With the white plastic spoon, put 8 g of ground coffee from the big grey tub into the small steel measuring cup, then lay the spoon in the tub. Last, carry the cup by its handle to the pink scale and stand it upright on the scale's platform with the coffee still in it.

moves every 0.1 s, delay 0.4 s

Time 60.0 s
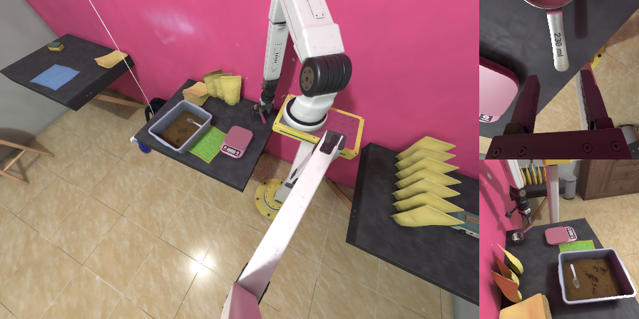C563 R533677413500600500597500525040

R499530510
R499524504
R500517501
R500510501
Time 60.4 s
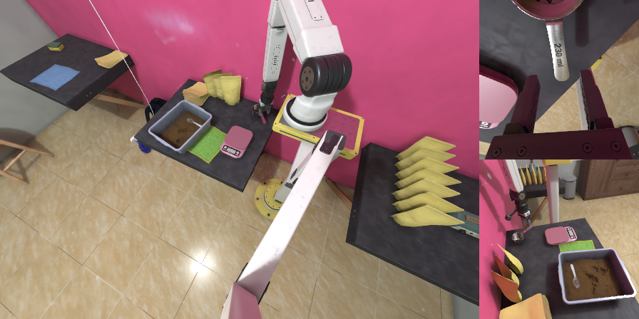C563 R533682416500600500597500525040

R500505501
hold
hold
hold
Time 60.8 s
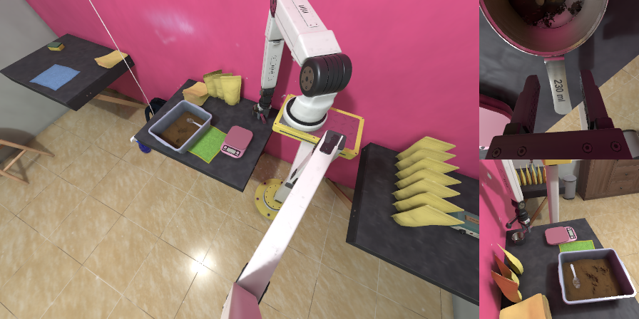C563 R532693418500600500597500525040

R500499499500500500460
hold
R500500500
hold
R500497501
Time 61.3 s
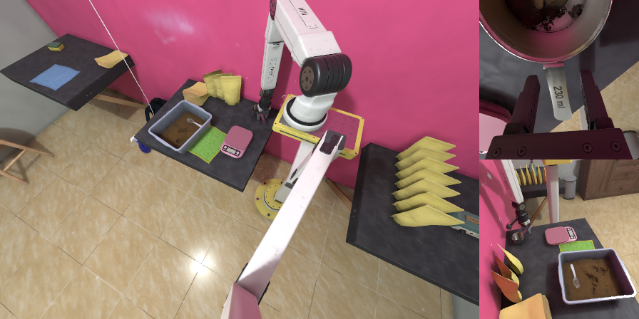C563 R532694419500600500597500525040

R500491501
R499480499
R498467496
R491466487500501500500
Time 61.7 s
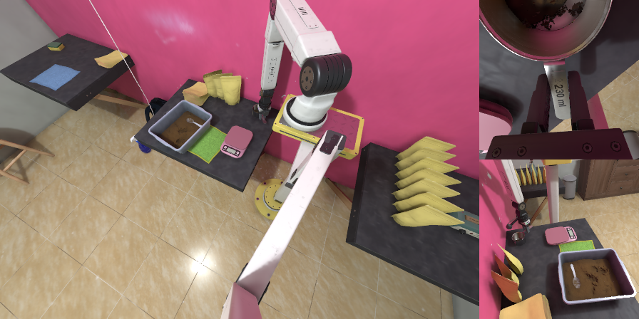C563 R532694419500600500597500525018

R480475473500502500500
R472487461
R468495456500501500500
R467500455500501501500
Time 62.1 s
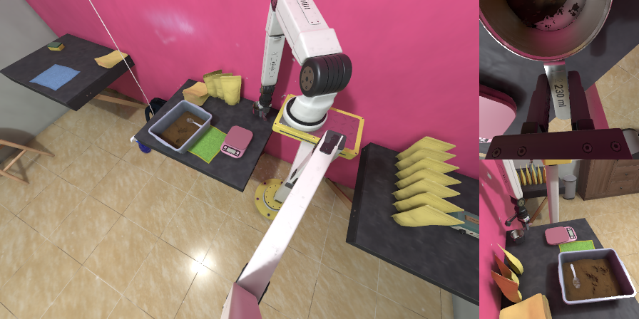C563 R532686418500600500597500525018

R467501454
R469501453
R471501453500499500500
R473501453
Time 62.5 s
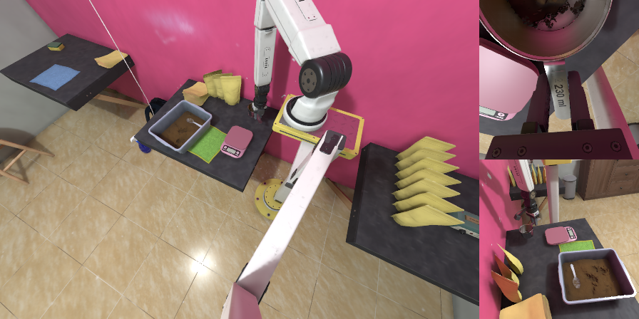C563 R521679404501600500597499523018

R477501454500499500500
R483503462
R490505476500499501500
R495504489
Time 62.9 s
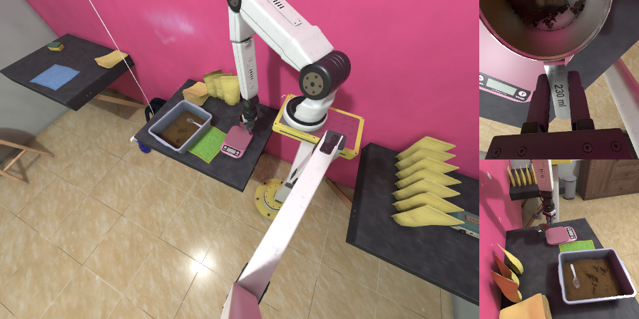C563 R508679384500600500597500523018

R498502497
hold
hold
R500500500
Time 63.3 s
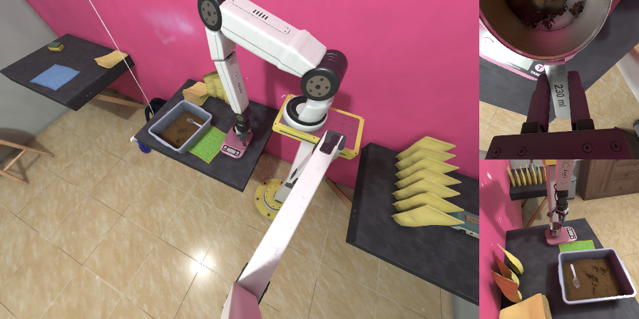C563 R501680368500600500597500524018

hold
R500501500
R500502500
R500506500
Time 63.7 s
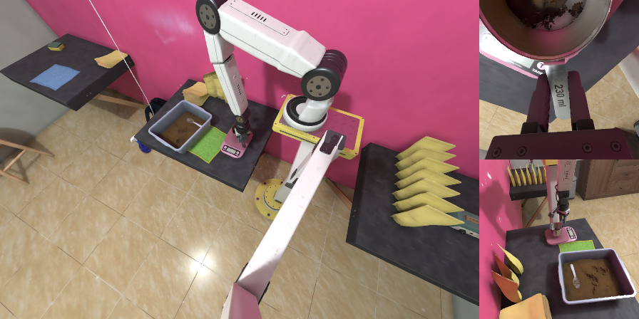C563 R500681367500600500597500525018

R500510500
R500511500
R500509500
R499506501
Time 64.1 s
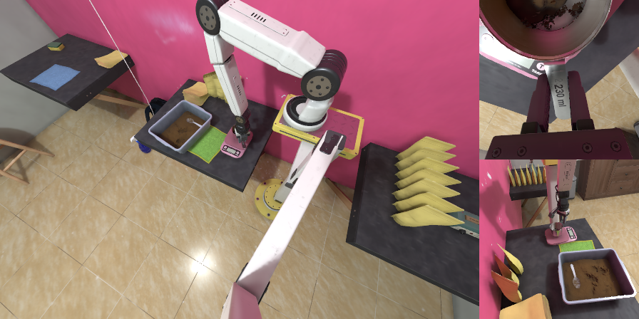C563 R500682367500600500597500525018

R500503500
R500501500
hold
hold
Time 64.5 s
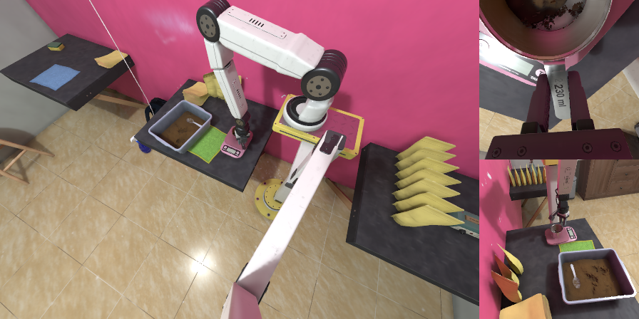C563 R500686367500600500597500525018

R500500500500500500528
hold
hold
hold
R500498500
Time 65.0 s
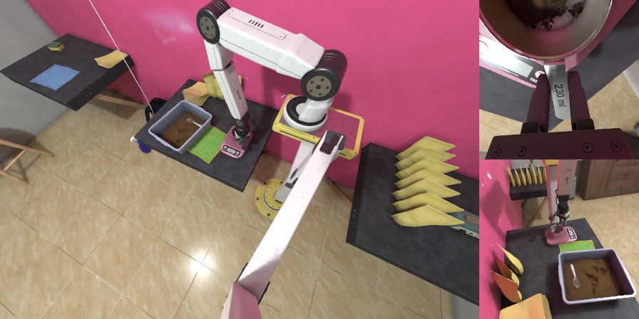C563 R500686367500600500597500525018

R501493499
R501483497499500499500
R501473495
R501464494
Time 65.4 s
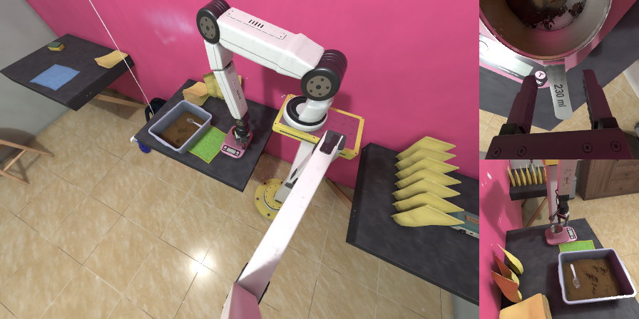C563 R500686367500600500597500525046

R502459494
R502459494
R502462494
R501469494
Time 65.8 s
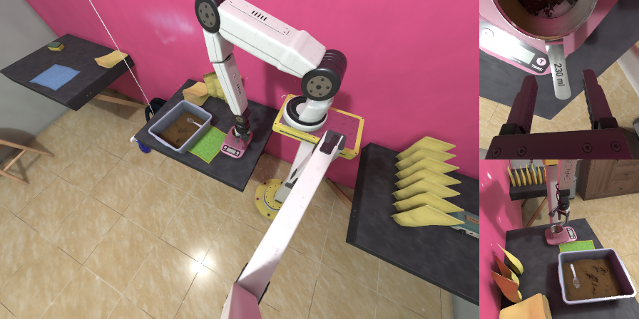C563 R500678366501600499597500525046

R501479496
R501489498501500501500
hold
R500499500
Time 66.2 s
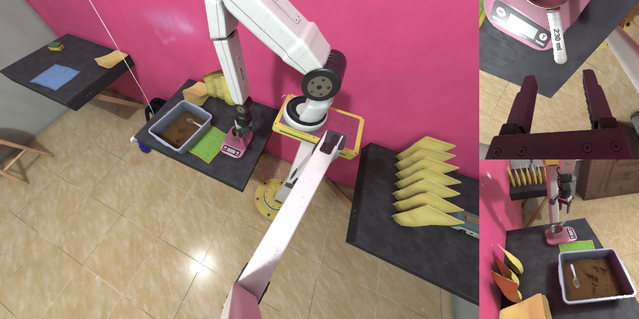C563 R501661363501600499597500525046

hold
hold
hold
hold
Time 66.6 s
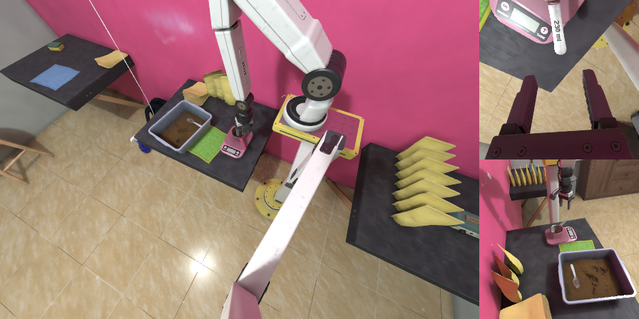C563 R502657363500600500597500525046

hold
hold
hold
hold
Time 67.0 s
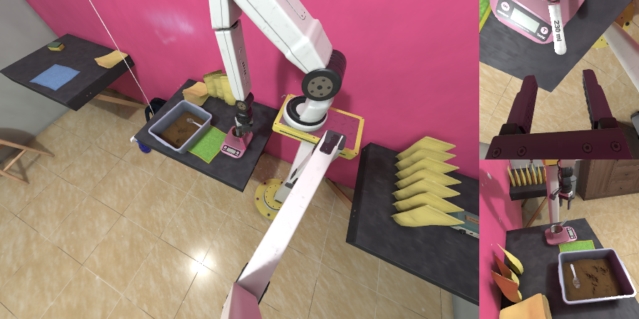C563 R502656363500600500597500525046

hold
hold
hold
hold
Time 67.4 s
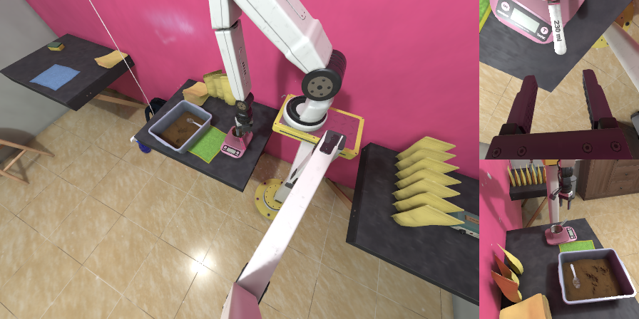C563 R502656363500600500597500525046

done
